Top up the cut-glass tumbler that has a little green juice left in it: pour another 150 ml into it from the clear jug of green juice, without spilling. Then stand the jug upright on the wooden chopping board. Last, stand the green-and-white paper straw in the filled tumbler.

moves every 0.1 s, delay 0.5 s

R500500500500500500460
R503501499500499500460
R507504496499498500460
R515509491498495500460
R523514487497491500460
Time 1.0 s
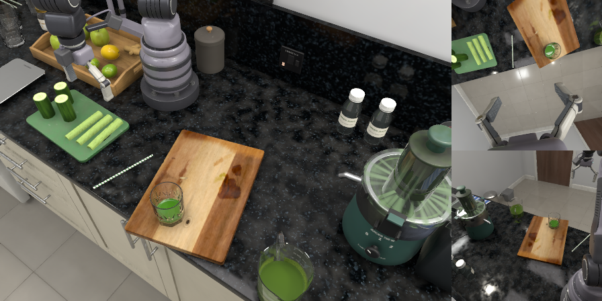C550 R433622392500600501583501444092

R533519482496488501466
R540524478494486501500
R545526476494484501500
R548527476494483501500
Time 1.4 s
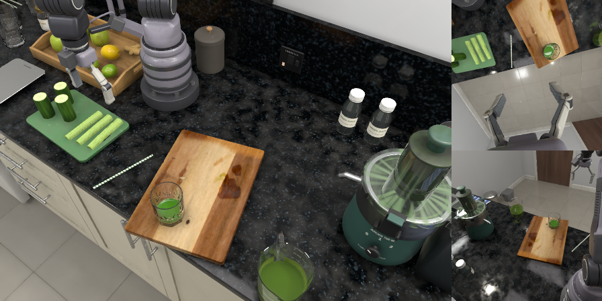C550 R436624391500600499585500447070

R549526477494484500500
R549526479494484500500
R550526481493484500500
R551526482493484500500
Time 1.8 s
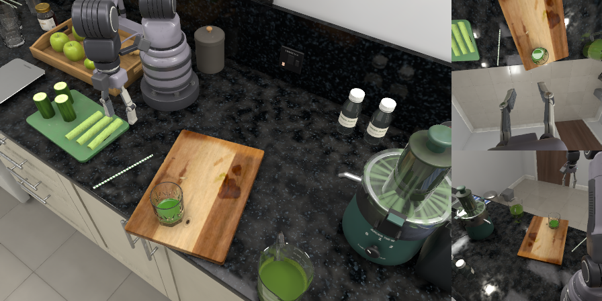C550 R452634382499600492594498465036

R552526484494484500500
R552526485494484500500
R552526487494484500500
R552526488494484500500
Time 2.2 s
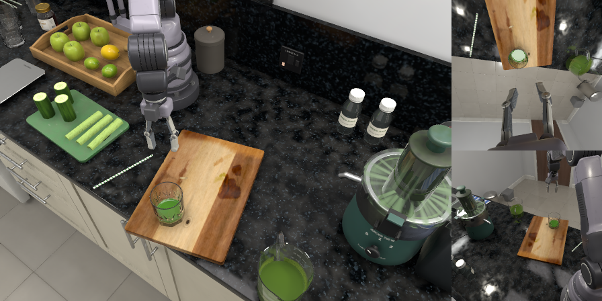C550 R473645372501599483599497489036

R553526490493484499500
R554526492493484499500
R551526493494485499500
R547528492495486499500
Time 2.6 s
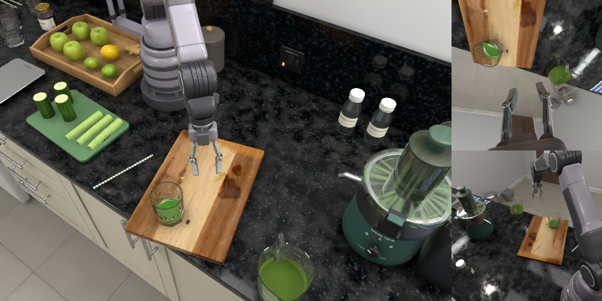C550 R496657366506597475599497514036

R535530492496490500500
R521532492497495500500
R510528493
R504520495
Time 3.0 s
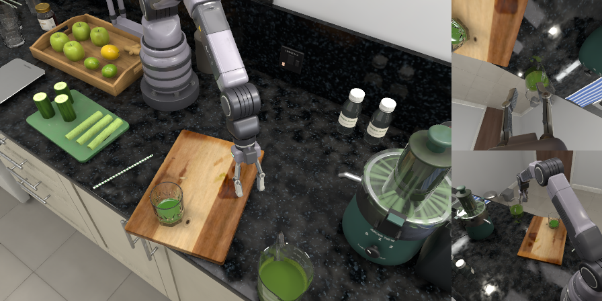C550 R518668362513594469593499536036

R501510497
hold
hold
R500500500
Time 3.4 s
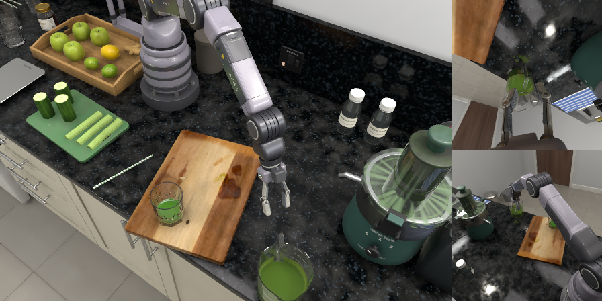C550 R529681358517593466589500545036

R500504498
R500508496
R501516494
R502522491
R503527489
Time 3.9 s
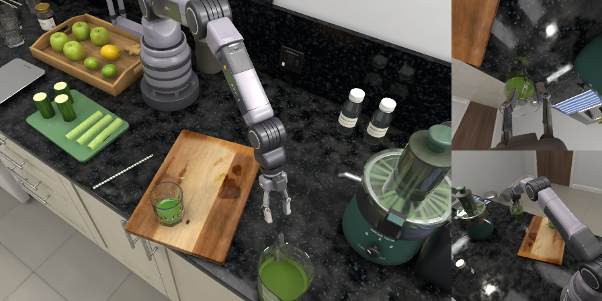C550 R529683358517593466589500545036

R504527489
R504525492
R504520493
R503514495
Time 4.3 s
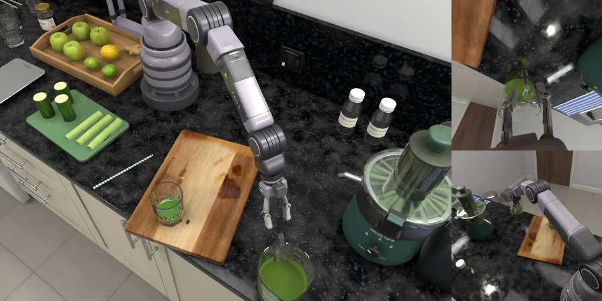C550 R530690355517593466589500545036

R502510497
R501505498
hold
hold
